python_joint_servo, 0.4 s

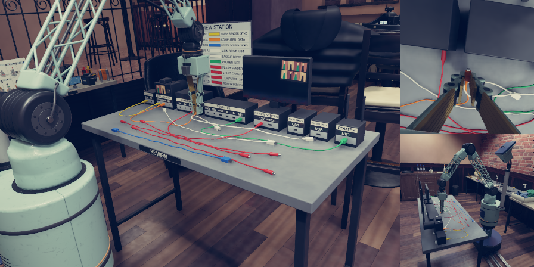R joints -7 35 109 0 36 8, 748 91 57, 0 0 -100, -1 -100 0, 13. Torso joints 17. Base. Camera -251 -874 466, 67 65 -36, 67 -74 -8
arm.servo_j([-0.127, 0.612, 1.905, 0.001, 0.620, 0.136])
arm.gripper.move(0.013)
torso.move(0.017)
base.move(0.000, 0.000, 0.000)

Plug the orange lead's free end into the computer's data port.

arm.servo_j([-0.173, 0.617, 1.951, 0.001, 0.576, 0.180])
arm.gripper.move(0.007)
